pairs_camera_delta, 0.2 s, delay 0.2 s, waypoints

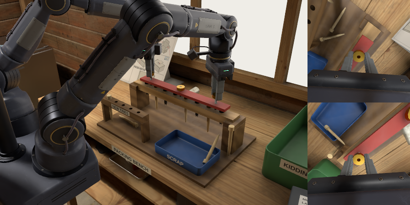R 207 -28 982, 4 87 49, -19 -47 86, 27. L -13 -119 1168, 4 87 48, 26 -48 84, 27. Base. Camera 1492, -4 -87 -48

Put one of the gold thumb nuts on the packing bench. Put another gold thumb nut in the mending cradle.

R: position x=+26 y=-17 z=+41 grip=-10 | L: position x=-40 y=-20 z=+46 rotation rx=+0.1 ry=+0.2 rz=+0.1 grip=-10 | base forward=+0 left=+0 turn_left=+0.0
